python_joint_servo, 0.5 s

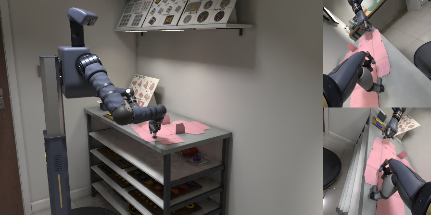R joints 19 51 -43 103 84 -56 -56, 418 -182 878, 2 9 -100, 17 98 9, 31, tips 16 15 107, 16 78 108, 6 43 74, -10 40 66, -22 39 59. L joints 18 42 -36 101 78 -64 -57, 427 150 878, 1 -9 -100, -12 99 -9, 31, tips 16 -15 107, 16 -79 108, 6 -44 74, -10 -40 66, -21 -39 60. Torso joints 810. Base. Camera -214 -1735 1457, 40 89 -23, 91 -41 0
right.servo_j([0.340, 0.892, -0.743, 1.802, 1.474, -0.976, -0.983])
right.gripper.move(0.031)
right.move_thumb(0.016, 0.015, 0.107)
right.move_index(0.016, 0.078, 0.108)
right.move_middle(0.006, 0.043, 0.074)
right.move_ring(-0.010, 0.040, 0.066)
right.move_little(-0.022, 0.039, 0.059)
left.servo_j([0.308, 0.729, -0.630, 1.769, 1.362, -1.124, -0.993])
left.gripper.move(0.031)
left.move_thumb(0.016, -0.015, 0.107)
left.move_index(0.016, -0.079, 0.108)
left.move_middle(0.006, -0.044, 0.074)
left.move_ring(-0.010, -0.040, 0.066)
left.move_little(-0.021, -0.039, 0.060)
torso.move(0.810)
base.move(0.000, 0.000, 0.000)

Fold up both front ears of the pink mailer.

right.servo_j([0.324, 0.833, -0.758, 1.697, 1.495, -0.951, -1.087])
right.move_middle(0.006, 0.044, 0.075)
right.move_ring(-0.010, 0.040, 0.067)
left.servo_j([0.291, 0.679, -0.653, 1.679, 1.352, -1.077, -1.070])
left.move_thumb(0.015, -0.015, 0.107)
